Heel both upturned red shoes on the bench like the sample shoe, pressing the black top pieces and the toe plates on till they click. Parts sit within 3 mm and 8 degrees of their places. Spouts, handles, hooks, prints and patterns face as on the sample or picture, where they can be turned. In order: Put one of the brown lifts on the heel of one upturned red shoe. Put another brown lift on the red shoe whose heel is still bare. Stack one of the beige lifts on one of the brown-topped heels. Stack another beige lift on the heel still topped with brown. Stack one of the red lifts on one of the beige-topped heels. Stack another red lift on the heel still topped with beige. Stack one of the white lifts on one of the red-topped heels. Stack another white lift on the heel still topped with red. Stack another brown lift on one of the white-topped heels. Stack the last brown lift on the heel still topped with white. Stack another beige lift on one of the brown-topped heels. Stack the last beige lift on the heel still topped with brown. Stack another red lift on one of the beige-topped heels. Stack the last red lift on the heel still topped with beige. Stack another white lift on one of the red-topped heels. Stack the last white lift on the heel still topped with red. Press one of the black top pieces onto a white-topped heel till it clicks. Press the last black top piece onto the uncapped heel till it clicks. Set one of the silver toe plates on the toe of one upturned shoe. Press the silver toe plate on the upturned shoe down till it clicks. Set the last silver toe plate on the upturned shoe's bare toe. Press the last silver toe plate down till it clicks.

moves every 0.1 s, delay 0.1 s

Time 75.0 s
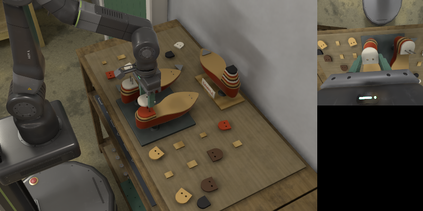C550 R493721443500600500453500588049e415614448

hold
R499500500500500500500
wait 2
R500500500
R500502500
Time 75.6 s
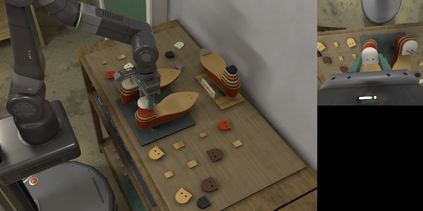C550 R493723443500600500455500589049e416614448

R499504500
R499505500
R499505500
R499504500
